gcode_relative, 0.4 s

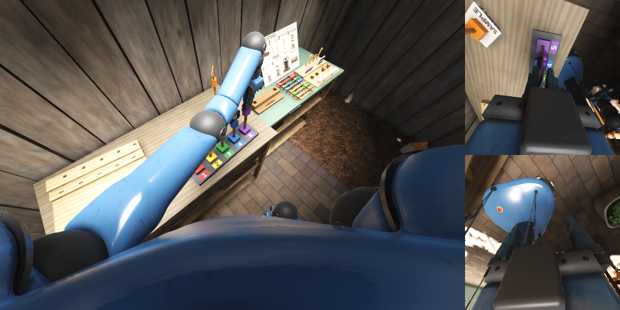R 151 -204 750, 0 0 -100, 0 -100 0, 94. L 632 -155 1047, 0 0 -100, -80 -59 -1, 17. Base. Camera 95 -9 1544, 47 -7 -88, -14 -99 0

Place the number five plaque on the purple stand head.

T2 G91 G1 X-14.9 Y-30.3 Z31.0 A-4.0 B-2.6 C0.1 S56.2
